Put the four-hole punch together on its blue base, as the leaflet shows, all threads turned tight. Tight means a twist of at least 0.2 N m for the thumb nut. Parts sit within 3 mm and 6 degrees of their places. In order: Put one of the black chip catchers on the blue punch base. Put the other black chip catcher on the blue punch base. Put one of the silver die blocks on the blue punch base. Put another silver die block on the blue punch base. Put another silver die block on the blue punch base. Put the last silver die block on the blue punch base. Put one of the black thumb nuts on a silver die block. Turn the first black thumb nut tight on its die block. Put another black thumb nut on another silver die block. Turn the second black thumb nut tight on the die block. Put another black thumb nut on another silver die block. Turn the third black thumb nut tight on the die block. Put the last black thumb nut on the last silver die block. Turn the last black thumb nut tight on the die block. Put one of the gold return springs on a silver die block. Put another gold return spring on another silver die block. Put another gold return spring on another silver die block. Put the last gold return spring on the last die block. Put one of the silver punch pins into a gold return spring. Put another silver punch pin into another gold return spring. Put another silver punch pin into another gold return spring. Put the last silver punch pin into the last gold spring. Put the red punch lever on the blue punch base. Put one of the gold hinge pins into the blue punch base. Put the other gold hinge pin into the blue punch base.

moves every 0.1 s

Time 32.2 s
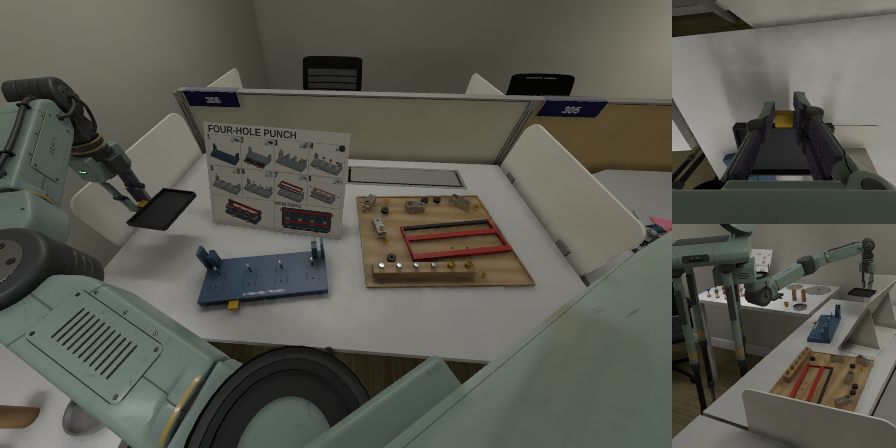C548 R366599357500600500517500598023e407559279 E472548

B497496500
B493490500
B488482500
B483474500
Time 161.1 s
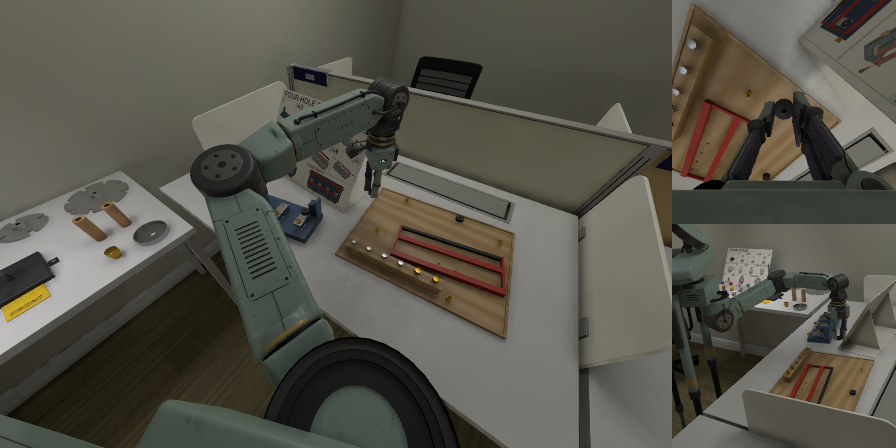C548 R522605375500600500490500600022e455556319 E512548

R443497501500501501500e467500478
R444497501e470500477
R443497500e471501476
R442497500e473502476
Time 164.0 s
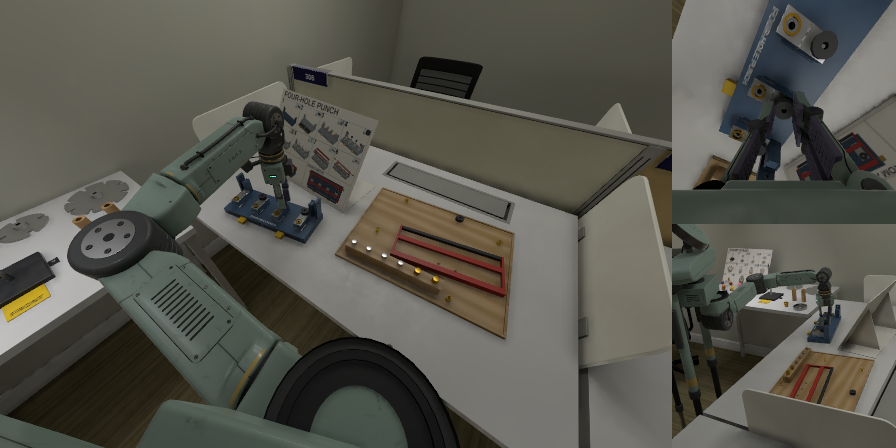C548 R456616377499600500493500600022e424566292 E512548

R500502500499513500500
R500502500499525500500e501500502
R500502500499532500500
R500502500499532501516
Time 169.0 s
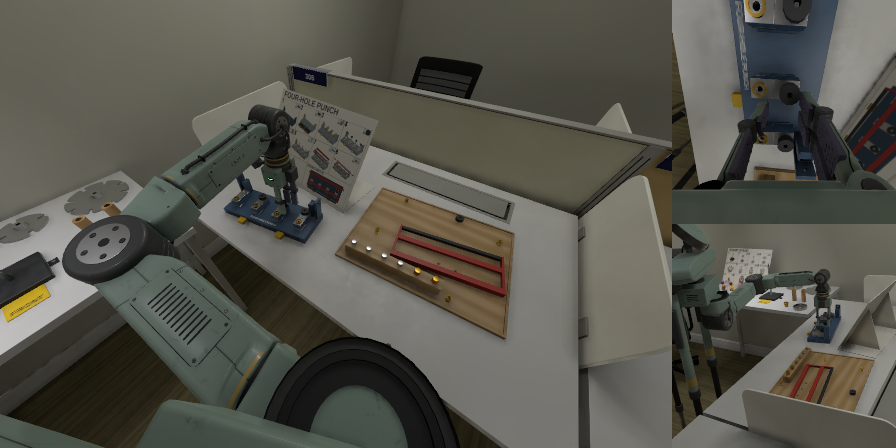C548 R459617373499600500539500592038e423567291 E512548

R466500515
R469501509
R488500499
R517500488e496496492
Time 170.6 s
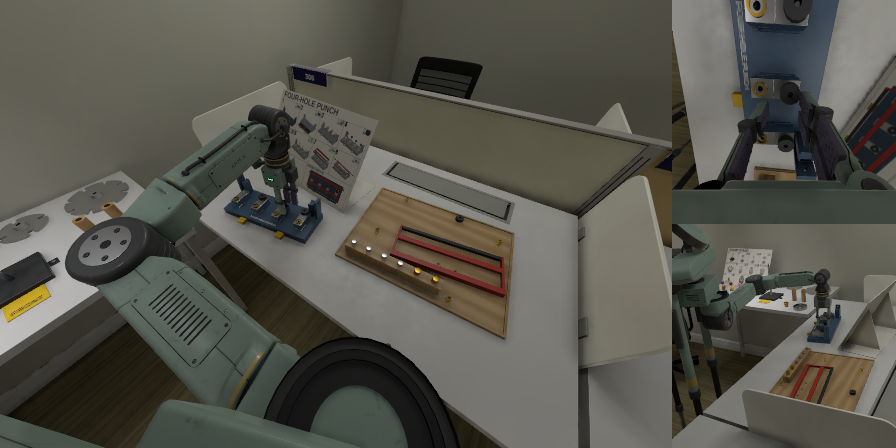C548 R460617373499600500539500592038e423567291 E512548

hold
hold
hold
R481500508
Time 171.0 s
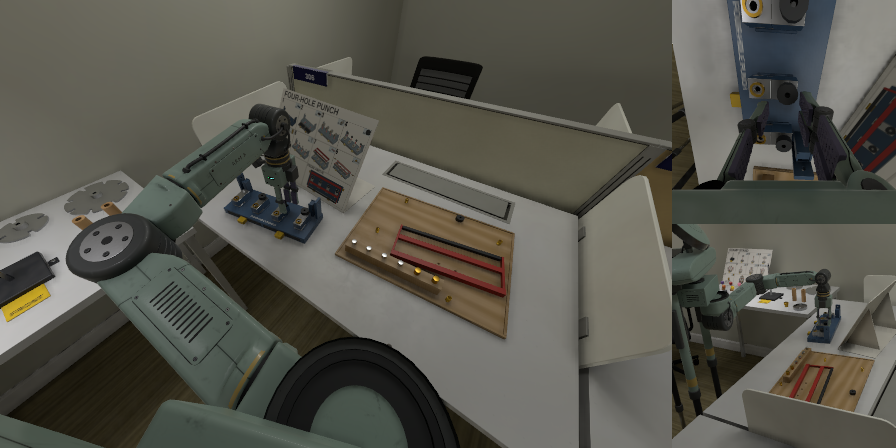C548 R460617374500600500539500592038e424567292 E512548

R465500514
R468500510
R487500500
R516500488e496498493
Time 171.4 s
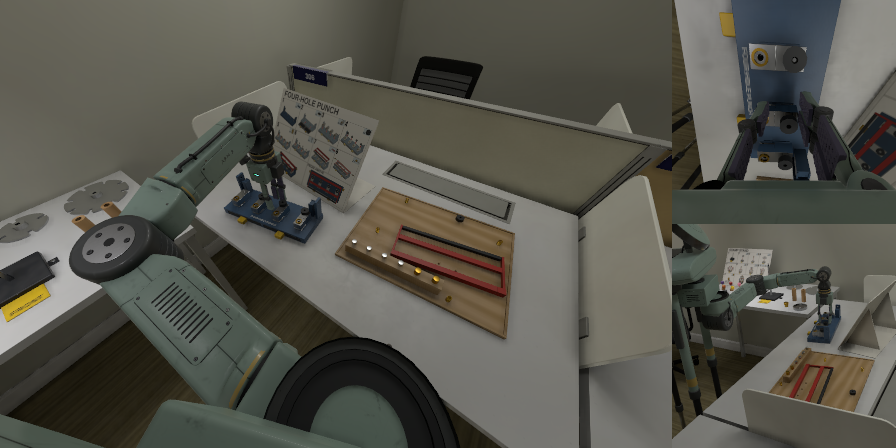C548 R450617377500600499539501592038e424568291 E512548

R537500483e498496496
R532500488
R511500500
R484500511
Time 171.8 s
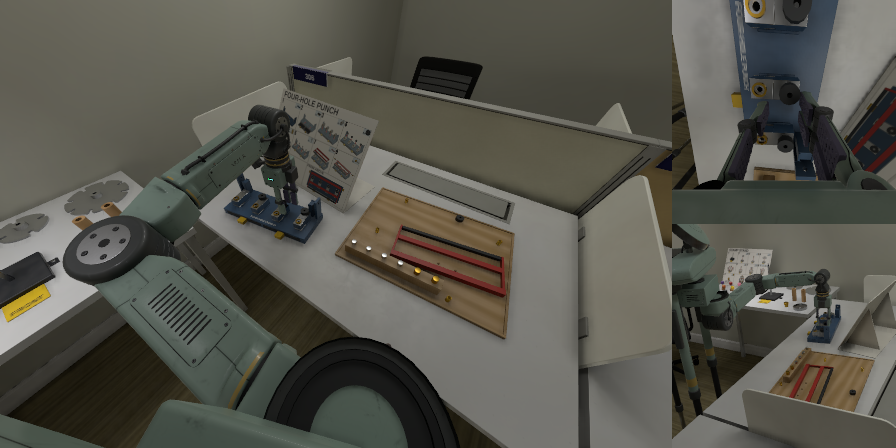C548 R459617373499600500539500592038e423567291 E512548

R467500515
R469500509
R487500499e497497494
R517500488
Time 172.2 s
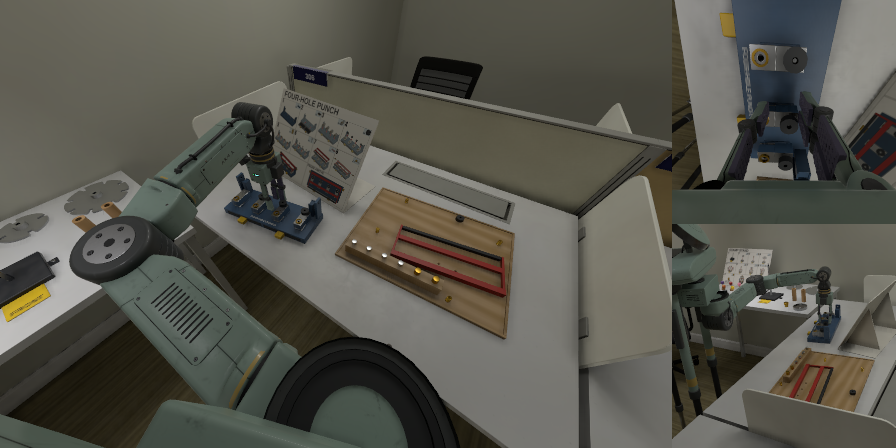C548 R449617377500600499539500592038e423567291 E512548

R537500483
R532500488
R512499499
R484499511e503497504
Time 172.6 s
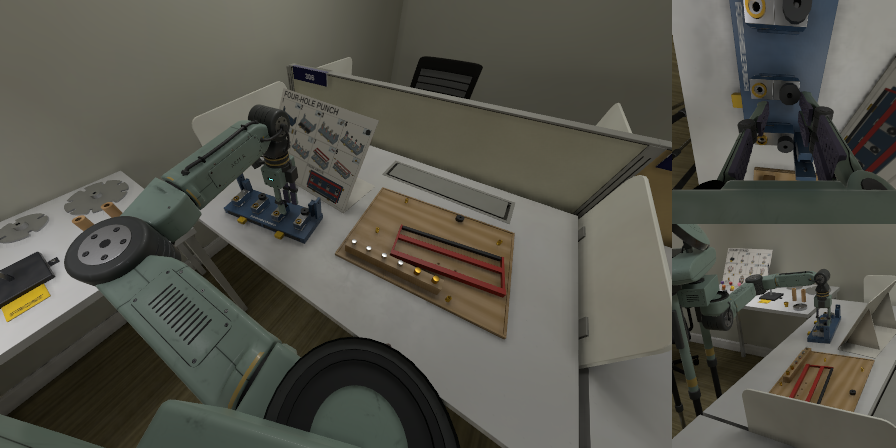C548 R459617373499600500539500592038e423567291 E512548

R467500515
R470500509
R487500499
R517500489
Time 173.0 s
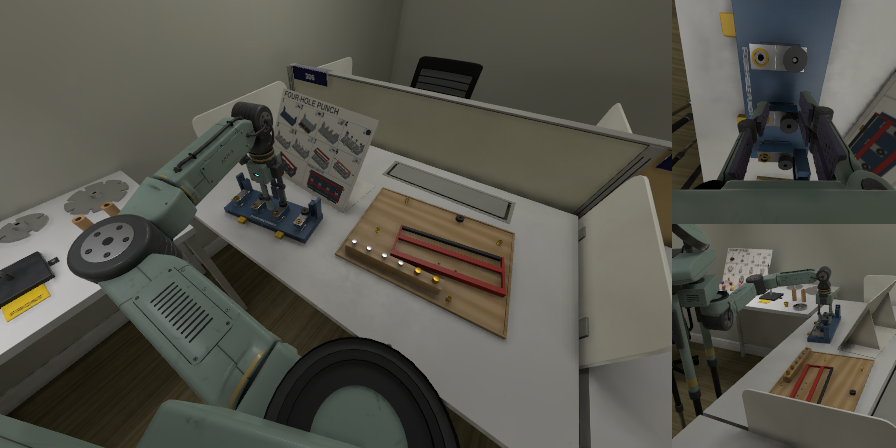C548 R449617377500600499539500592038e424567291 E512548

R537500483e498497496
R533500487e500497499
R512500499
R484500511
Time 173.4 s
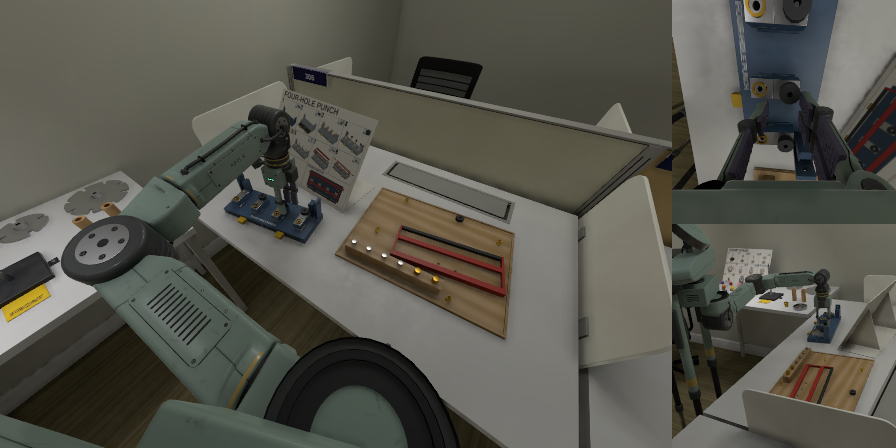C548 R459617373499600500539500592038e423567291 E512548

R466500515
R470500508
R487500499
R517500489e497496494
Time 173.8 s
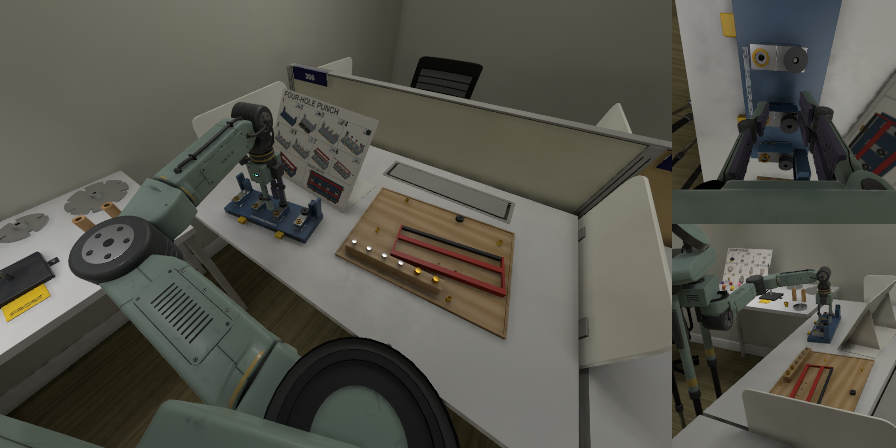C548 R449617377500600500539500592039e423568291 E512548

R538500483e498497496
R533500487e500497499
R511500500e503500505
R483500511e503500505
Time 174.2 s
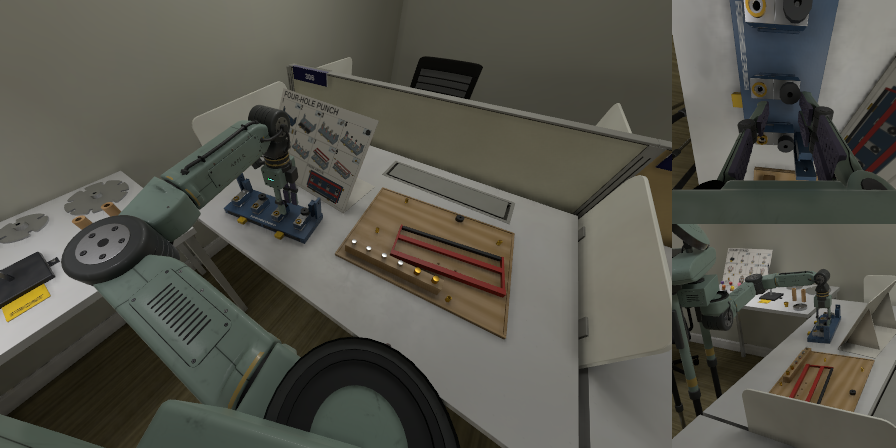C548 R459617373499600500539500592038e423567291 E512548

R467500516e502501503
R469500509
R487500499
R517500488
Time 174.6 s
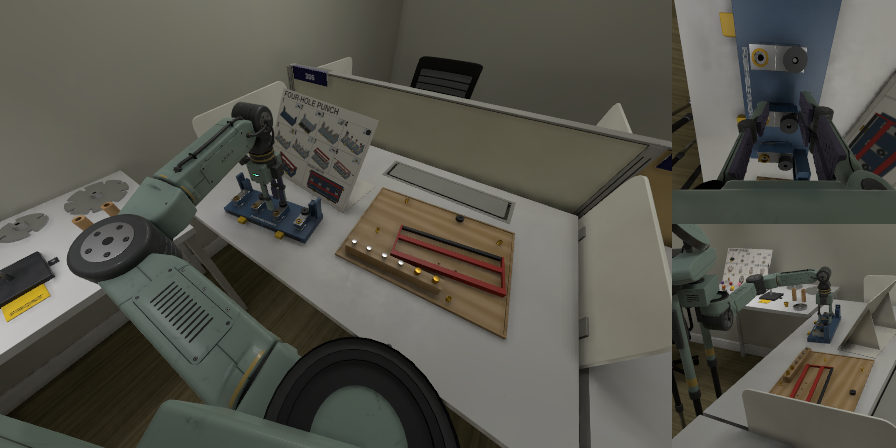C548 R449617377500600499539501592038e424567291 E512548

R537500483
R533500487e501497501
R514500499
R484499510
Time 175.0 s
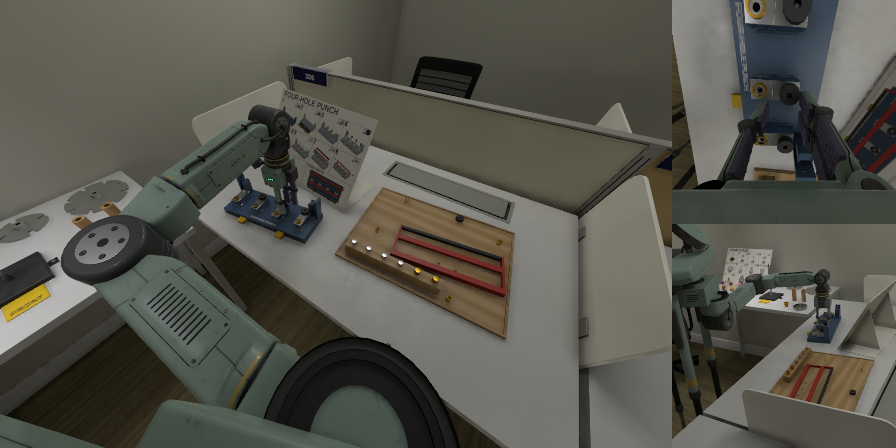C548 R459617373499600500539500592038e423566291 E512548

R467500515
R470500509
R488500499
R517500488e496498493
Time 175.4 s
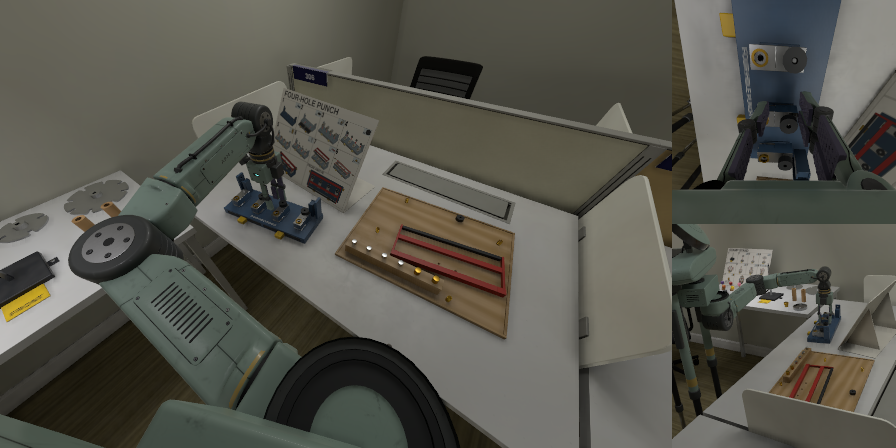C548 R449617377500600499539501592038e423568291 E512548

R538500483e498497496
R535500487e501498501
R513500499
R484500511
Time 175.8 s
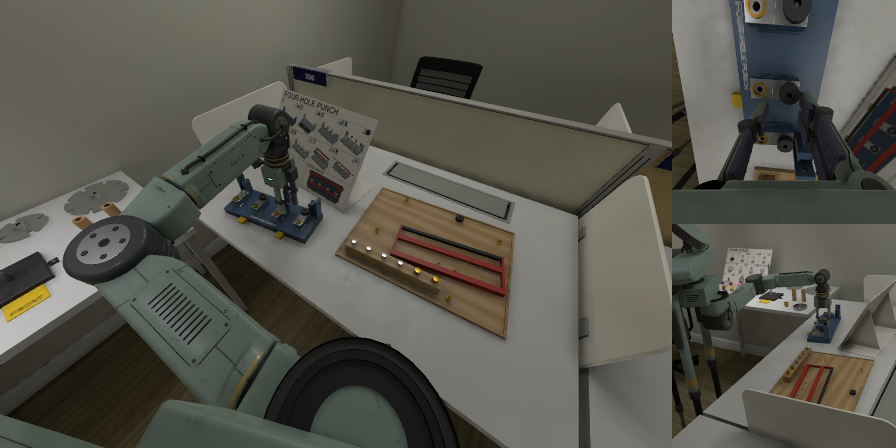C548 R459617373500600500539500592038e423567291 E512548

R467501515
R469500509
R487500499e497498495
R516500489e496496492
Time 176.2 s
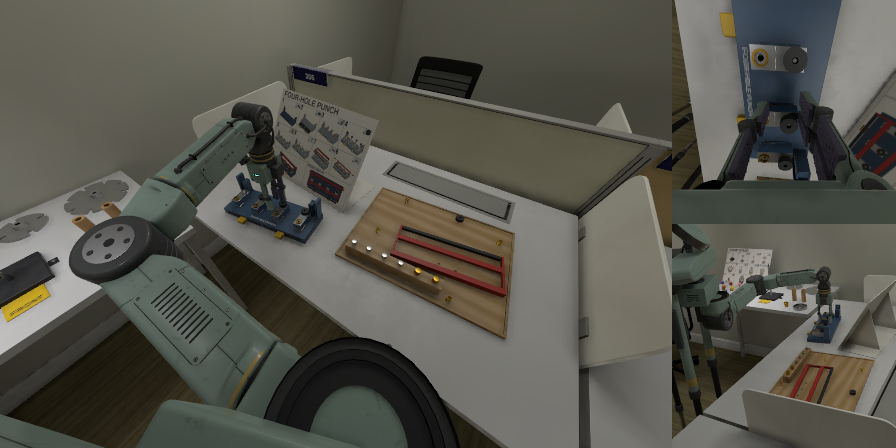C548 R449617377500600499539500592038e423568291 E512548

R538500483e498498496
R535500487e501499501
R515499498
hold
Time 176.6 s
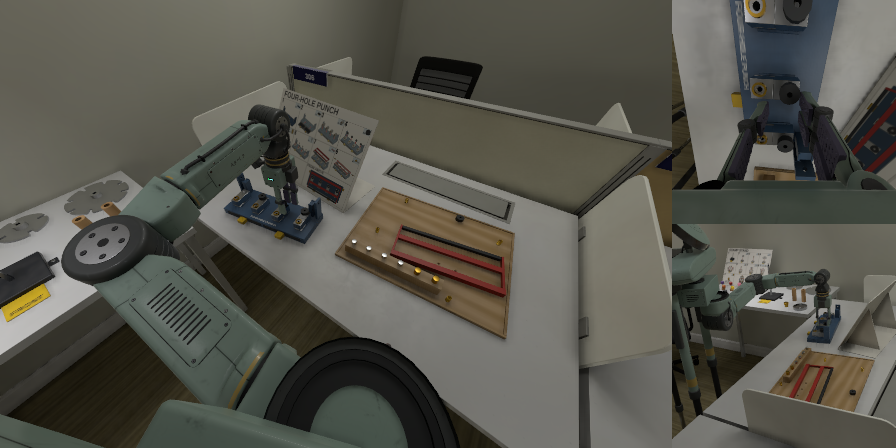C548 R460617373499600500539500592038e423567291 E512548

R500501502
hold
hold
R491500504
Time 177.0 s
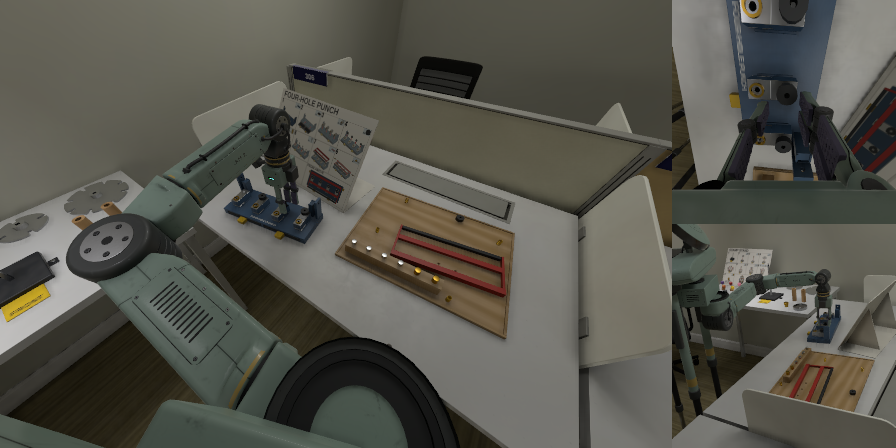C548 R460617374500600500539501592038e424567292 E512548

R483500508500499500494
R486500508500495500500
R495501505500490500500
R500501502501486500500
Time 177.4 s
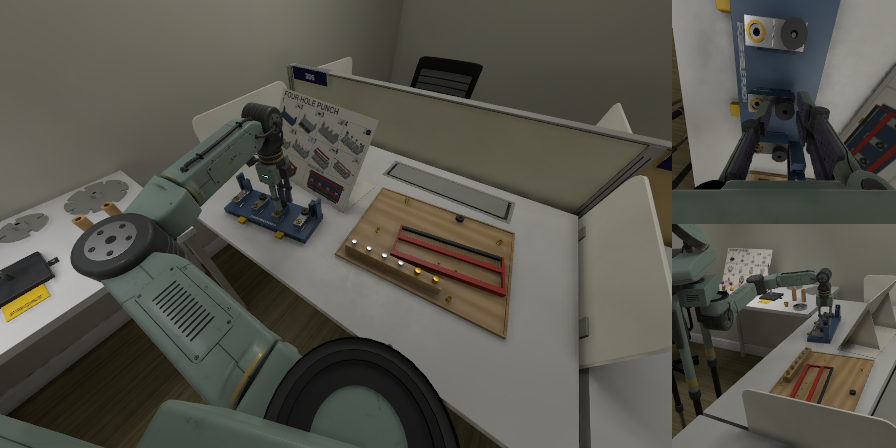C548 R455617376500600499533501594032e424567292 E512548

R500500501501483500500
R500500500500482500500e500496499
R500500500500483500500
R500500500500482500500
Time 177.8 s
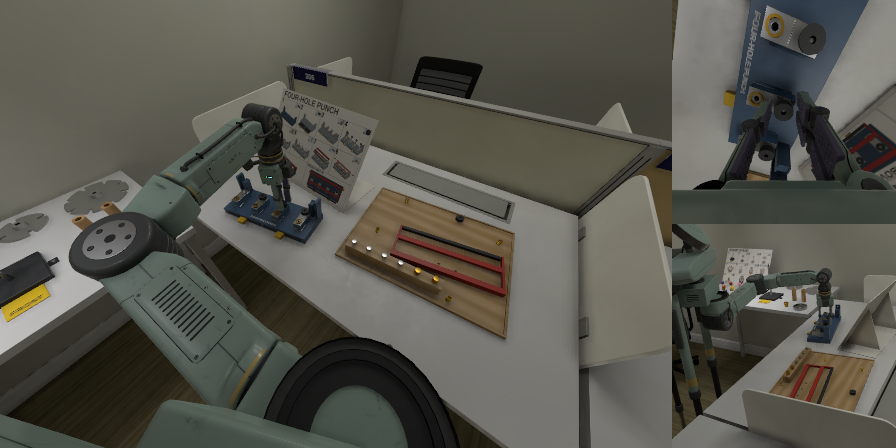C548 R455617376500600500509500600032e424567292 E512548

R500499500500484500500
R500500500500489500500
hold
hold
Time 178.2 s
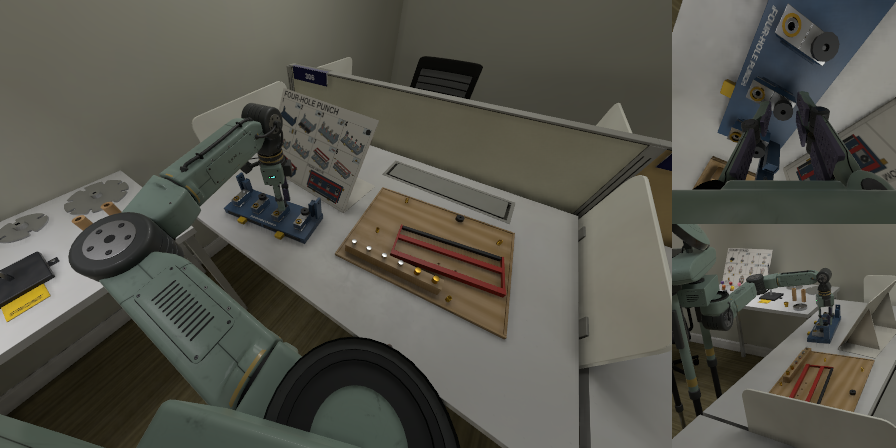C548 R455617376500600500493500600032e424567292 E512548

R500500500500500500482
hold
hold
hold
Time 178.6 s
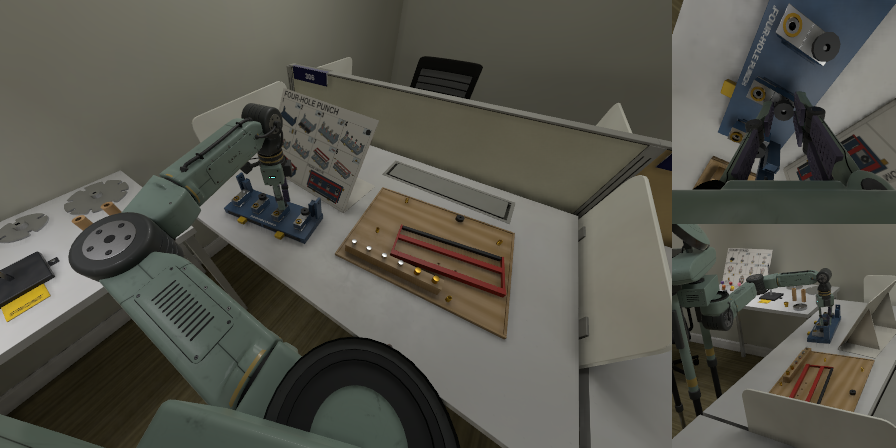C548 R455617376500600500493500600023e424567292 E512548

hold
hold
R500499501500502500500
R500499501500507500500
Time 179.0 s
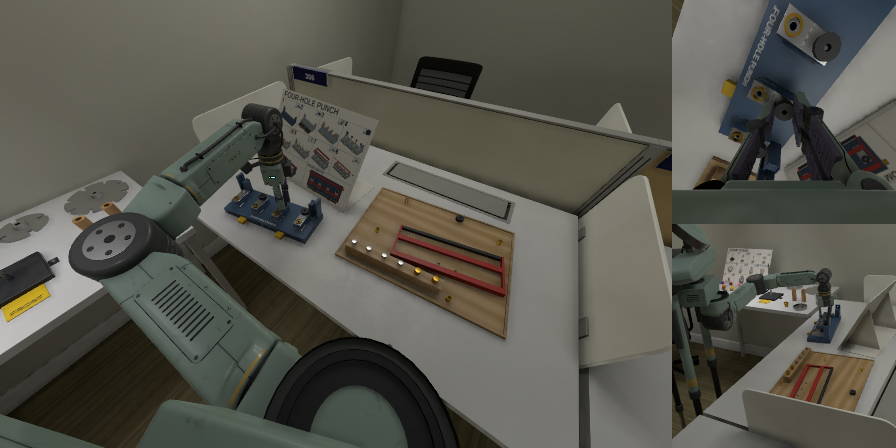C548 R455617376500600499494501600022e424567292 E512548

R500499501500512500500
R500499501501515500500e500498500
R500499501501517500500
R500499501501517500500
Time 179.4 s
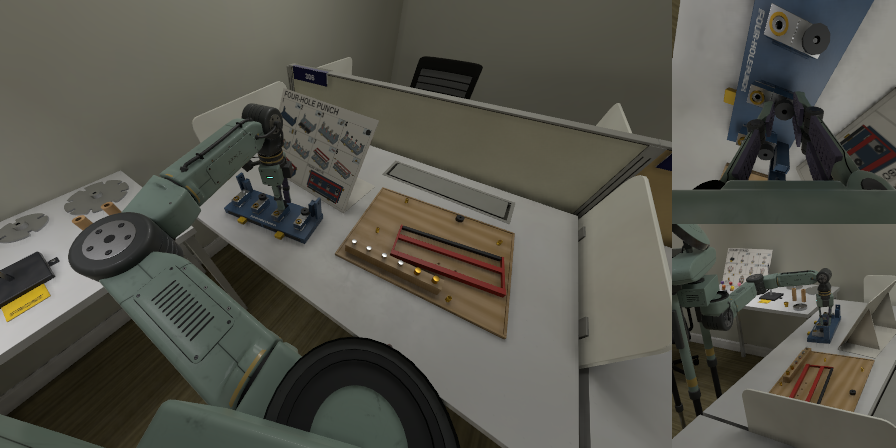C548 R455617376500600500512500599022e424567292 E512548

R500499501500517500500
R500500501500517500500
R500500501500516500500
R500500500500511500500
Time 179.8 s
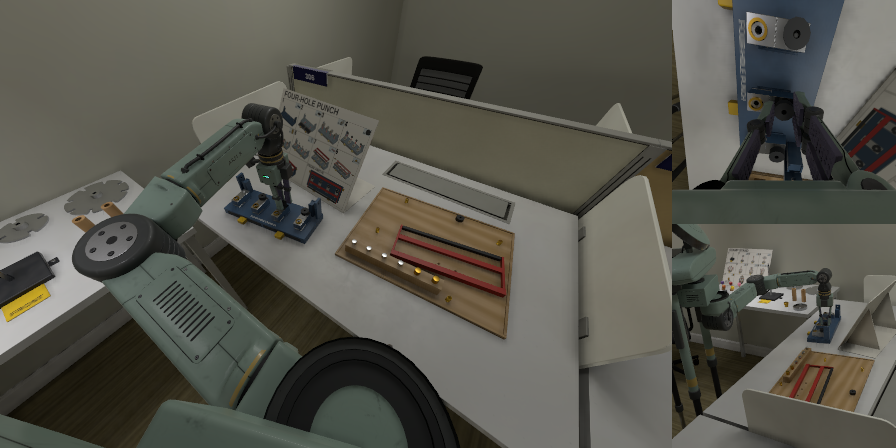C548 R455617376500600499533500594022e424568293 E512548

hold
hold
R500500500500501500510
R500500500500501500508
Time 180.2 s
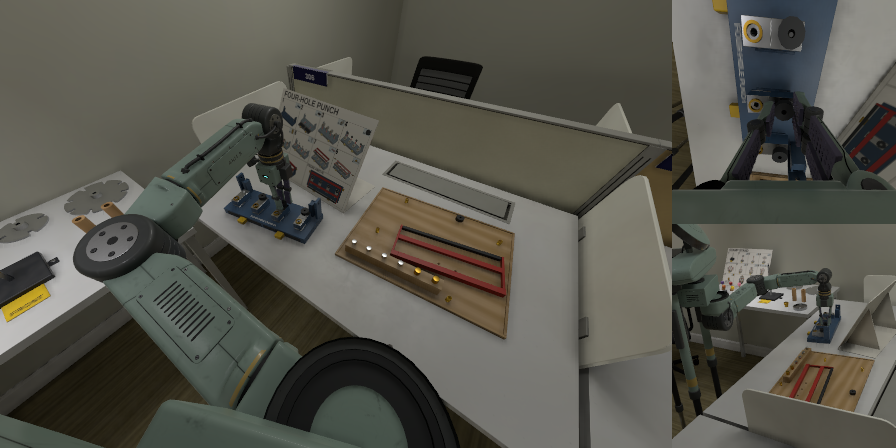C548 R455617376500600499537500593023e424568293 E512548

hold
hold
hold
hold
R501486500e501490499
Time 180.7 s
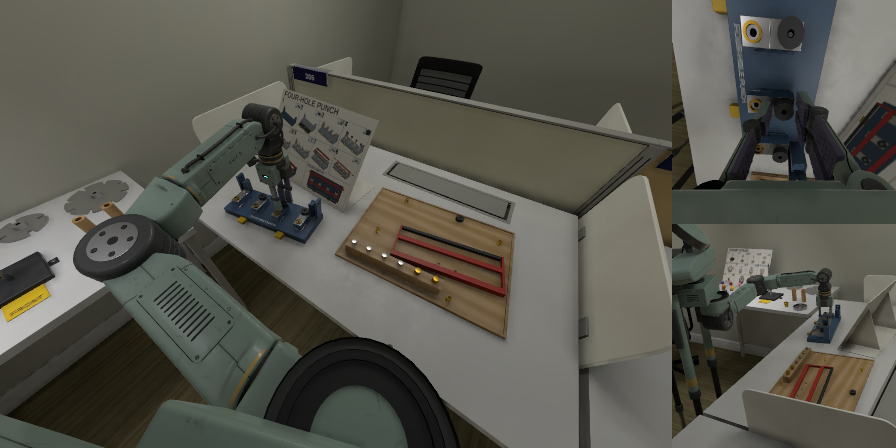C548 R455617376500600499537500593030e424568293 E512548

R504471500e504482502
R515461500e507477504
R527462499500499500503
R529473499500494500500
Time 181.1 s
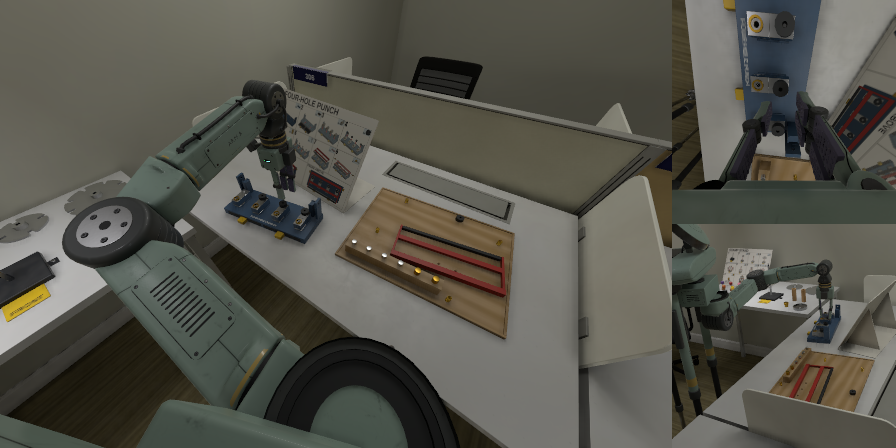C548 R461604376500600500537500593030e427560294 E512548

R526484499500488500500
R524491499500483500500
R524493499500481500500
R526495499500481500500e509490508
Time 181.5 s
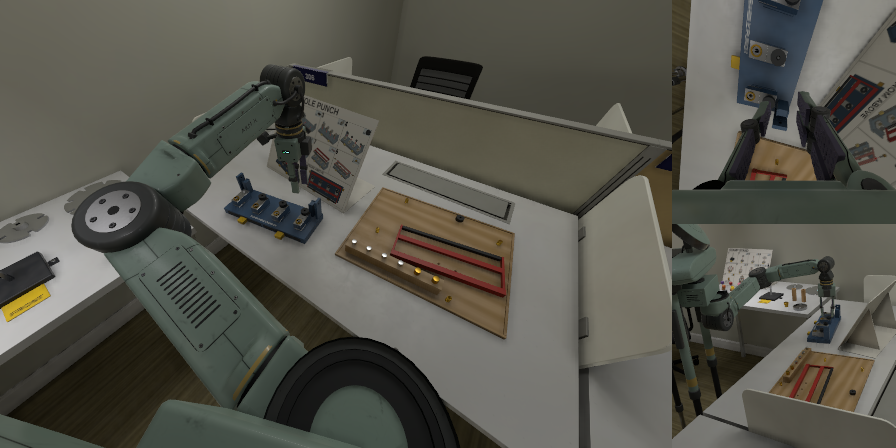C548 R471599376500600500517500599033e430557298 E512548

R528496499500480500500
R530497499500480500500
R531498499500481499500
R534500499500480499500
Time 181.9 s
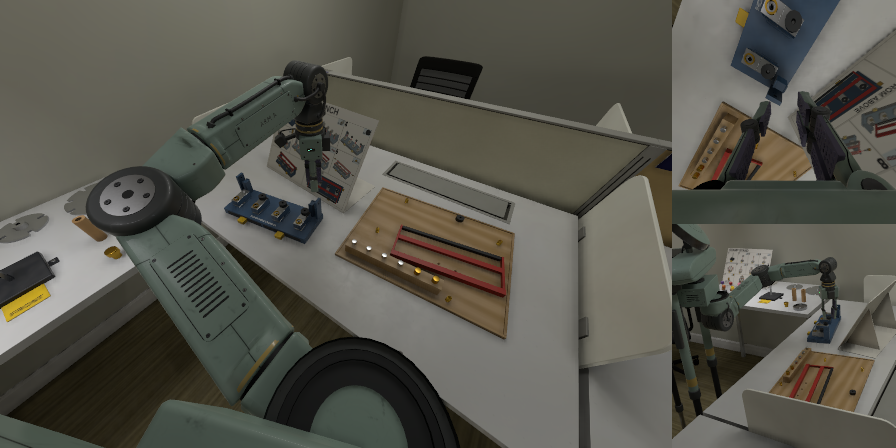C548 R483597375500600500489500599033e434554301 E512548

R535501499500480500500e514492512
R537501499500480500500e516491513
R538501498500480500500e516493513
R538501498500480499500e517494514
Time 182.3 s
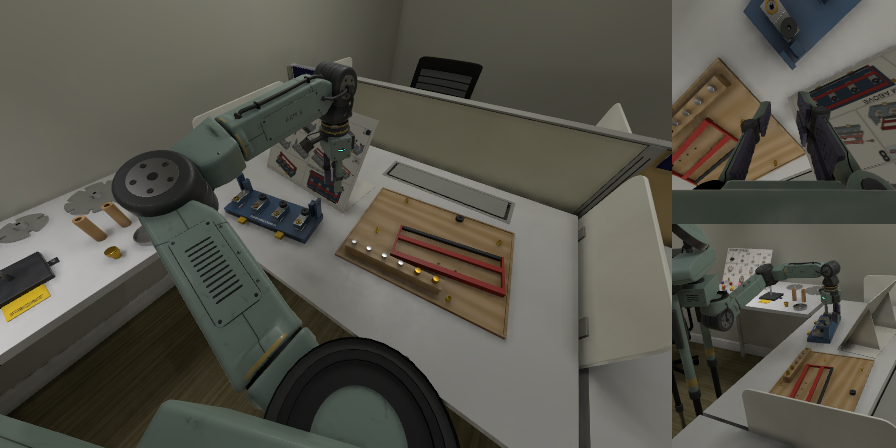C548 R498598374500600500461500592033e440551307 E512548

R538502499500480499500e518495514
R539502499500480500500e520494514
R538502499500480500500e521494514
R538501499500480500500e522493513
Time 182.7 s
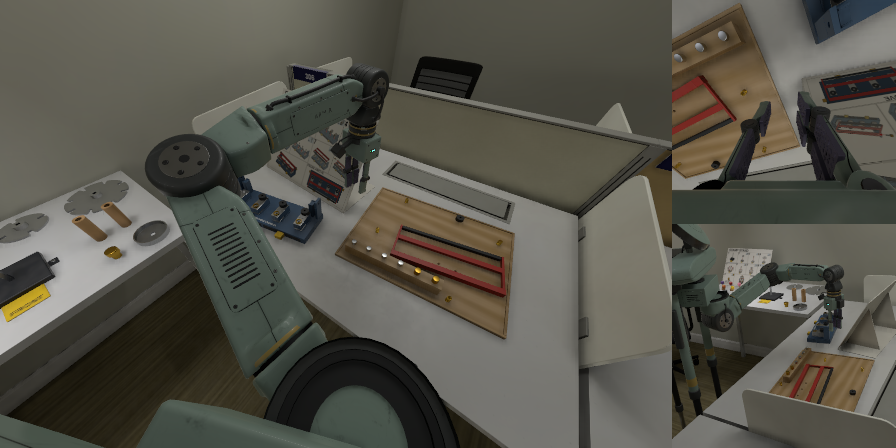C548 R514599373499600500436500577033e449548312 E512548

R537501499500480499500e522494513
R538501498500480500500e523496513
R537501498500480500500e524495512
R539502498500480500500e526495512
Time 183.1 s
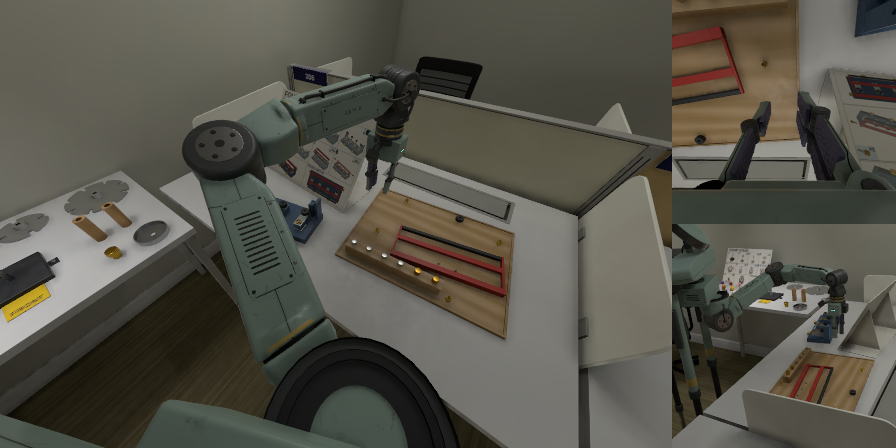C548 R530599373499600499417500556033e459546318 E512548

R538501499501480499500e526495511
R539502499500480499500e527496511
R538502499500480500500e527503512
R538501499500480500500e528510514
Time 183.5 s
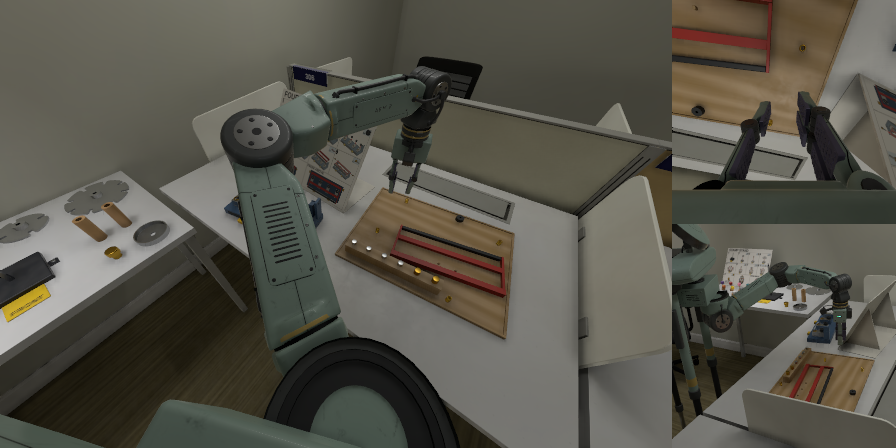C548 R545600372500600499405500530033e470545323 E512548

R538502498501480500500
R538502498501480500500
R537502498500481500500
R535502499500480499500
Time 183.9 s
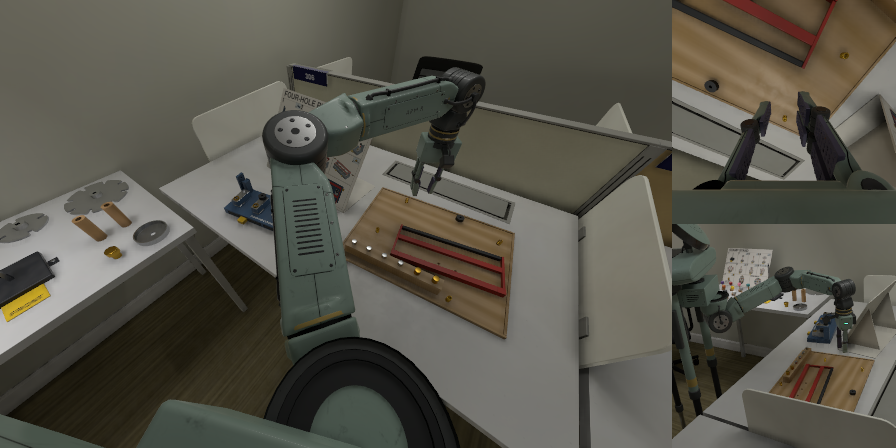C548 R561600371499600500400499502033e483547327 E512548

R533503499500480499500e528498504
R531503499501481500500e528497503
R530504499501481500500e527500503
R529505499500480500500e525500501
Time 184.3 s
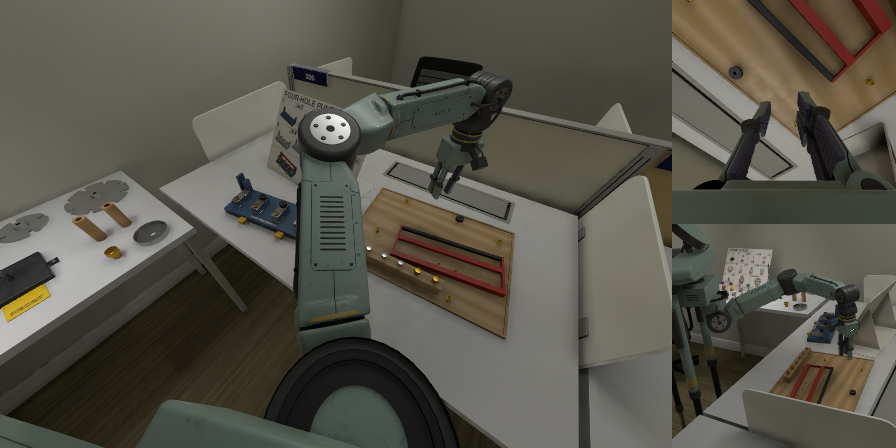C548 R574602370500600500403500474033e495547328 E512548

R526506499500480500500
R524506499501481500500
R523508499501481499500
R525510499500485499500
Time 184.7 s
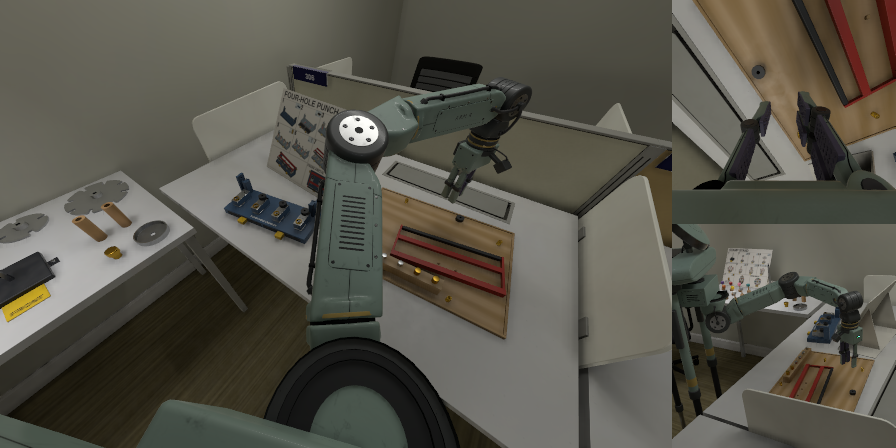C548 R585605370500600500414500448033e505548329 E512548

R529515499500489500500
R530524499500494500500
R527531499e524515501
R516528500
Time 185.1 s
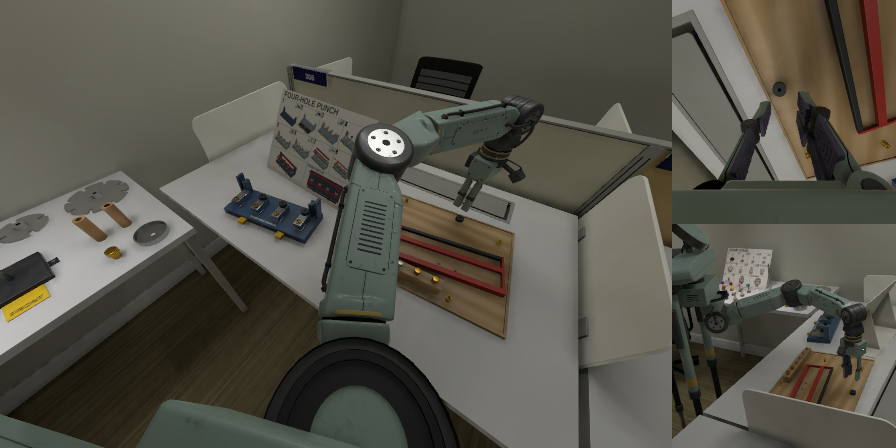C548 R596614369500600499421499439033e516554329 E512548

R507521499
R501512500
hold
hold
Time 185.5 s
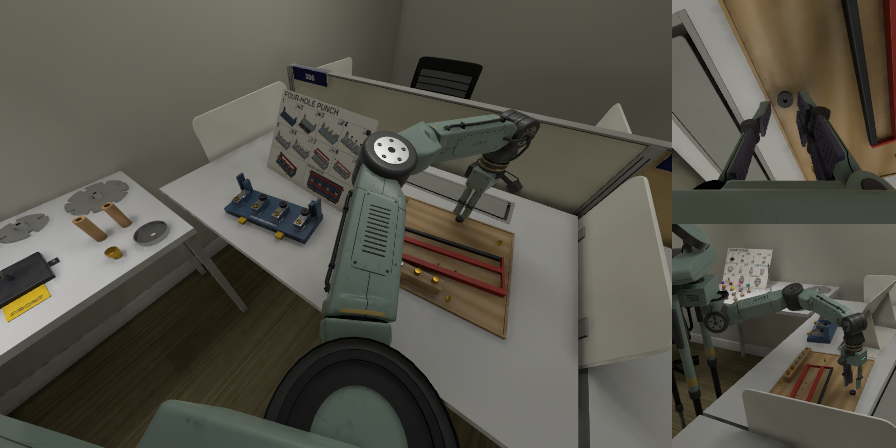C548 R598620369500600499420500439033e517557329 E512548

hold
hold
R500511499
R499521499501499500500
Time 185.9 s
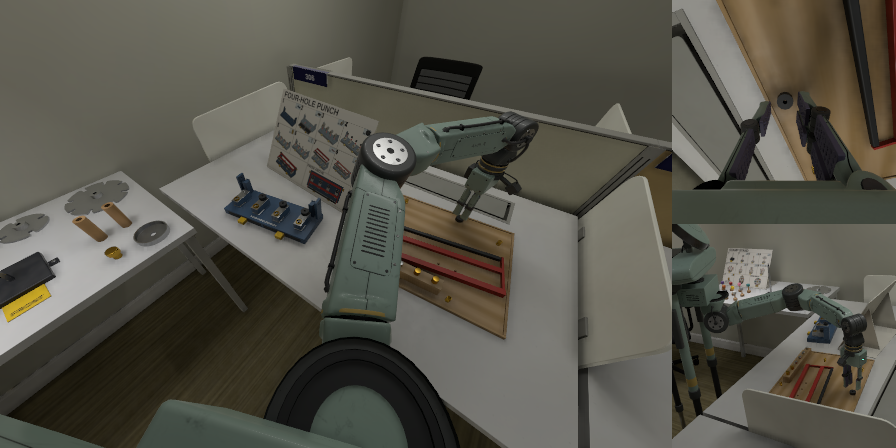C548 R598622369500600500420500439033e517557330 E512548

R499524499
R499516500
R500508499
hold
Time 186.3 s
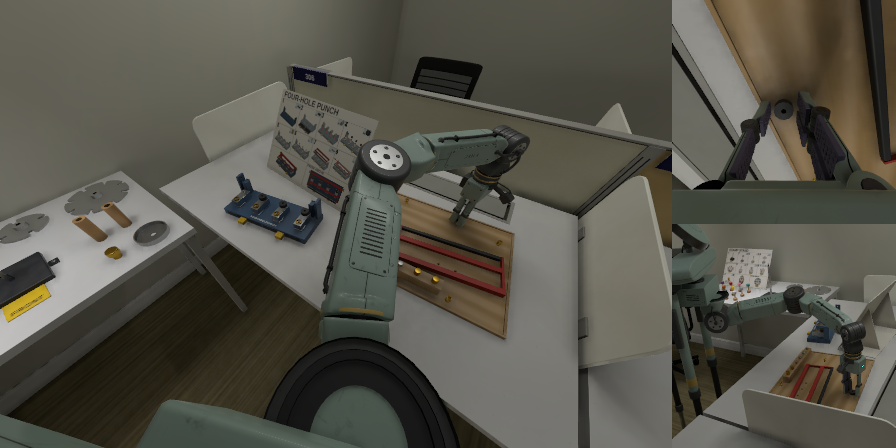C548 R598628369500600500421500439033e516561331 E512548

hold
R500500500500501500482
hold
R500500500500500500500
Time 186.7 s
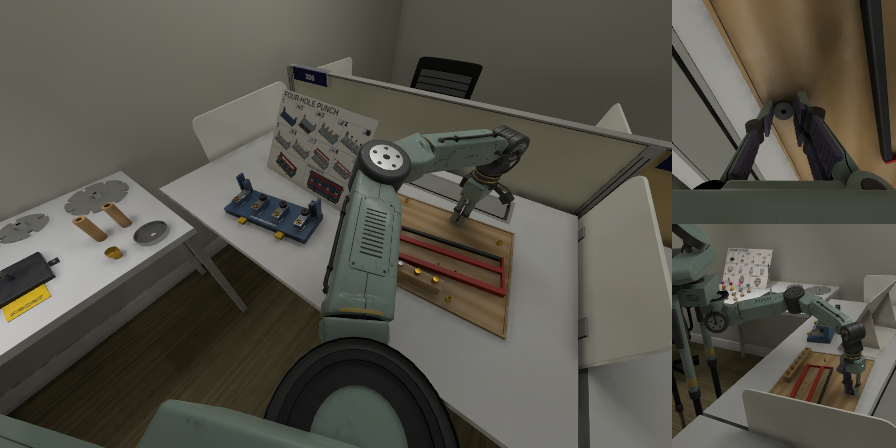C548 R598628369500600500420500439023e516561331 E512548

hold
hold
hold
R500500500500500500492
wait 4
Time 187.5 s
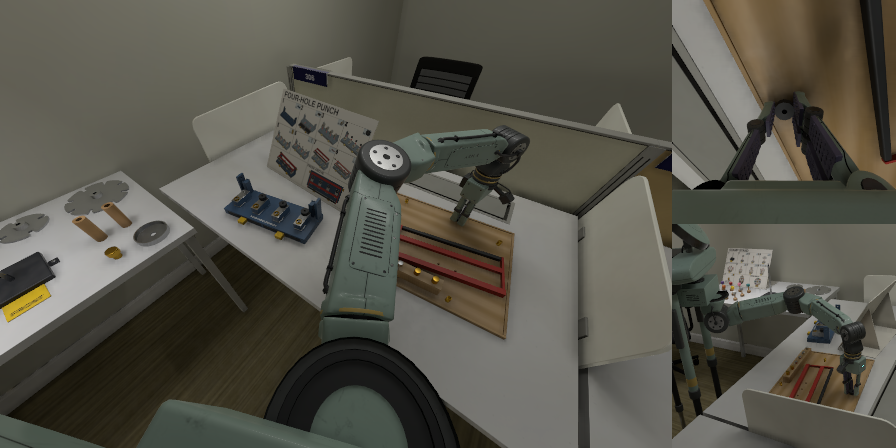C548 R598628369500600500421500439022e516561331 E512548

R499486500500500500490e500490498
R495473499e495483497
R480464495e480477498
R465467491e463476498
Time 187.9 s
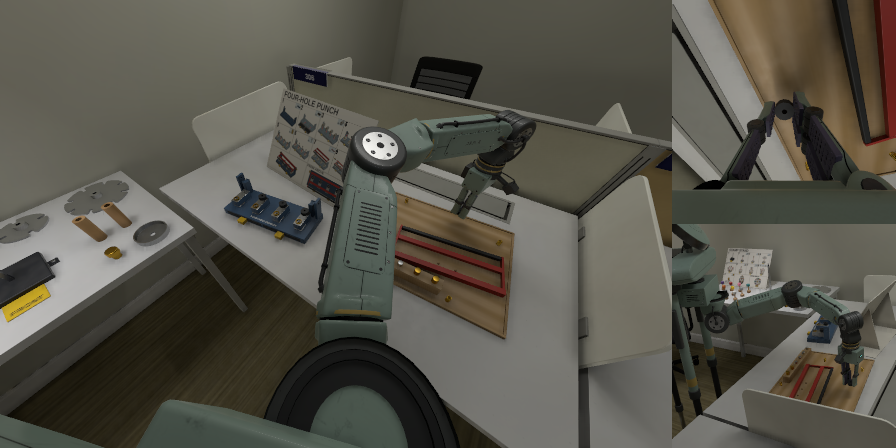C548 R592618368500600501421501439022e512555330 E512548

R453474488e451478497
R448481486
R445487485e443497496
R444489486
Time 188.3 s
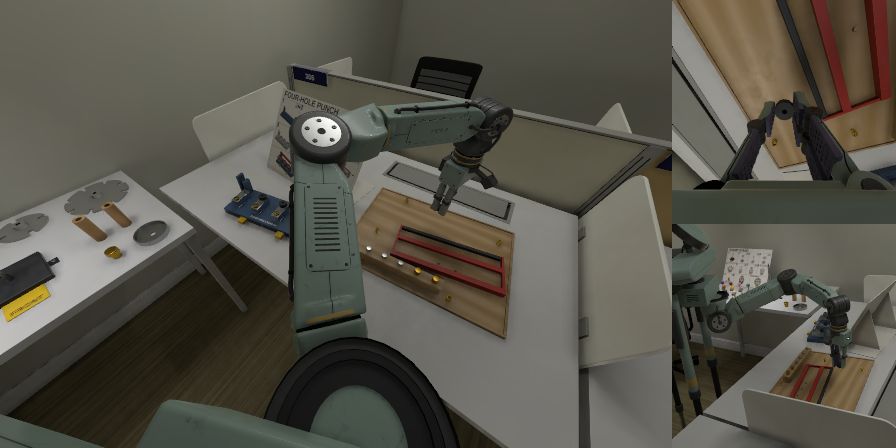C548 R572610362501600501421501439022e490548328 E512548

R445491486
R444490486
R445490485
R444490485e450506481
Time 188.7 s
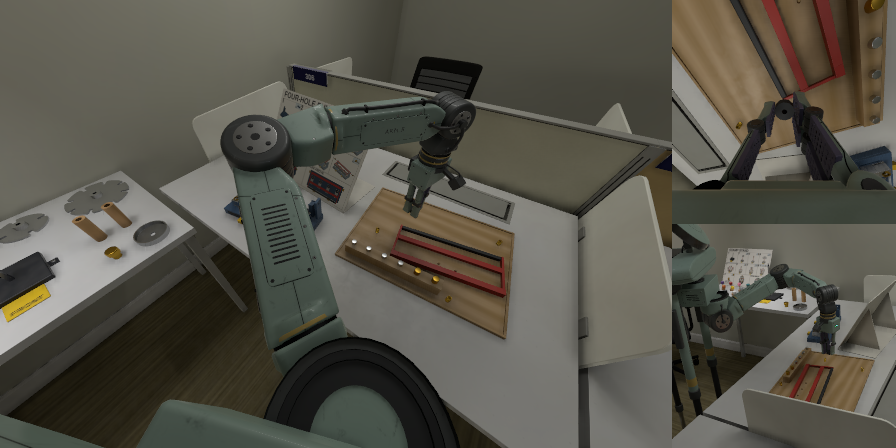C548 R549606357500600501421501439022e468547322 E512548

R444490485e450509478
R444490486e453506474
R444490486e456501470
R447490486e460501469
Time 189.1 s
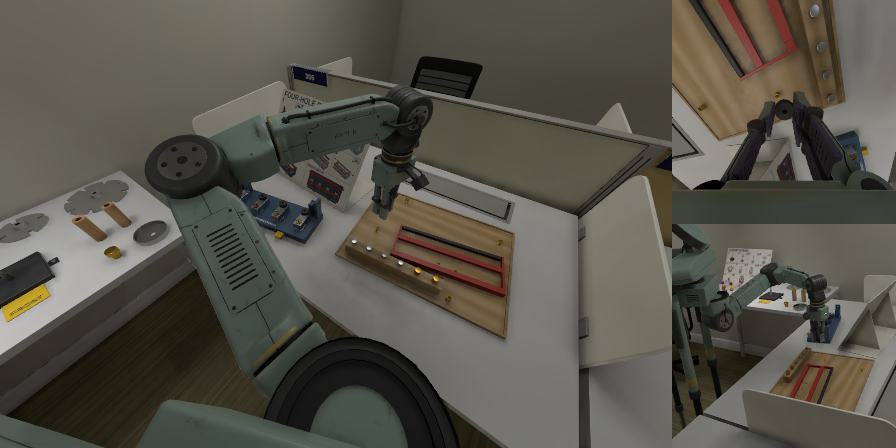C548 R526601351501600501421501439022e448549312 E512548

R452492487e466500470
R460493490e473500473
R471495493
R482497495
